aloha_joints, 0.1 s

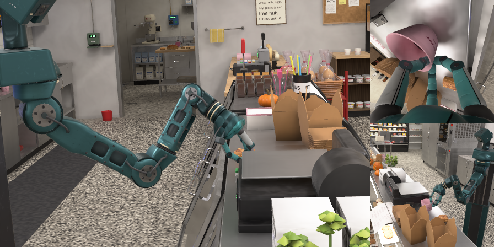R joints 17 48 100 -42 -100 -121, 605 -250 1267, 45 -20 -87, 8 98 -19, 5, tips 0 -12 153, 10 6 153, -8 5 154. Torso joints 823. Camera -618 -1478 1727, 62 76 -20, 77 -64 -5
[0.303, 0.830, 1.738, -0.737, -1.746, -2.113, 0.03, 0.000, -0.012, 0.153, 0.010, 0.006, 0.153, -0.008, 0.005, 0.154, 0.823]

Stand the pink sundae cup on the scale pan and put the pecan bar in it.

[0.303, 0.830, 1.738, -0.736, -1.746, -2.113, 0.00, 0.000, -0.002, 0.148, -0.002, -0.001, 0.146, 0.002, -0.001, 0.147, 0.823]
